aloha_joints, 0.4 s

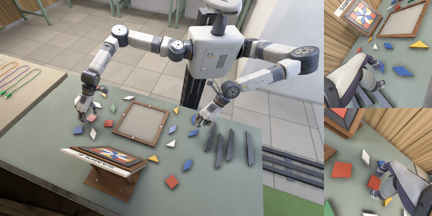R joints 70 114 -85 89 90 -40 13, 329 -740 27, 0 0 -100, 84 -55 0, 53, tips 15 12 125, 24 81 126, 6 81 125, -10 40 66, -22 39 59. L joints 114 9 -113 106 81 -36 46, 449 -133 64, 0 0 -100, -48 88 0, 42, tips 15 -18 124, 24 -76 125, 6 -76 125, -10 -41 66, -21 -39 60. Torso joints 612. Base. Camera 908 -419 786, -62 9 -78, 11 99 3
[1.983, 0.159, -1.972, 1.854, 1.407, -0.631, 0.795, 0.44, 0.015, -0.018, 0.124, 0.024, -0.076, 0.125, 0.006, -0.076, 0.125, -0.010, -0.041, 0.066, -0.021, -0.039, 0.060, 1.220, 1.982, -1.490, 1.557, 1.579, -0.696, 0.220, 0.56, 0.015, 0.012, 0.125, 0.024, 0.081, 0.126, 0.006, 0.081, 0.125, -0.010, 0.040, 0.066, -0.022, 0.039, 0.059, 0.612, 0.000, 0.000, 0.000]

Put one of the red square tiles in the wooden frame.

[1.983, 0.159, -1.972, 1.854, 1.407, -0.631, 0.796, 0.44, 0.015, -0.019, 0.124, 0.024, -0.076, 0.125, 0.006, -0.076, 0.125, -0.010, -0.041, 0.066, -0.021, -0.039, 0.060, 1.215, 1.974, -1.521, 1.551, 1.578, -0.660, 0.224, 0.55, 0.015, 0.012, 0.125, 0.023, 0.081, 0.125, 0.006, 0.080, 0.126, -0.010, 0.040, 0.066, -0.021, 0.039, 0.059, 0.612, 0.000, 0.000, 0.000]
